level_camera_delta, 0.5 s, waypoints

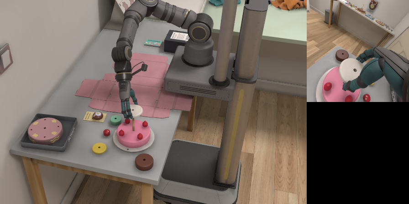R -67 969 1169, 31 95 -8, -26 0 -97, 67, tips 13 -1 104, 18 77 105, 4 79 105. Base. Camera 1120, 1 62 78, 100 -1 0

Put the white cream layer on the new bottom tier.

R501524499500500503485t500504501i500496501m500498500
